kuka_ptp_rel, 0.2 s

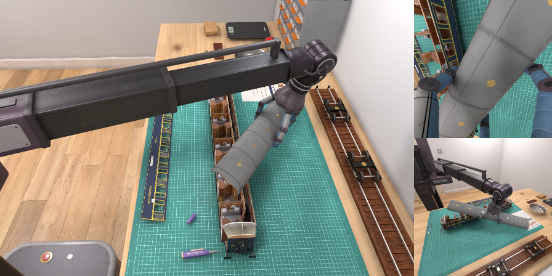R joints 72 253 261 6 -109 52, 337 -827 866, -1 34 -94, -56 -78 -28, 117, tips 0 -48 151, 63 41 146, -64 42 146. Torso joints 617. Camera -335 -613 1521, 69 -2 -72, -3 -100 0

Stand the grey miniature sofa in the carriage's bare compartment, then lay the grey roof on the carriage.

PTP_REL {A1 -0.04, A2 -0.9, A3 -0.9, A4 -0.25, A5 0.69, A6 -0.04}
GRIP(102.0)
SET_torso({t1 4.1})
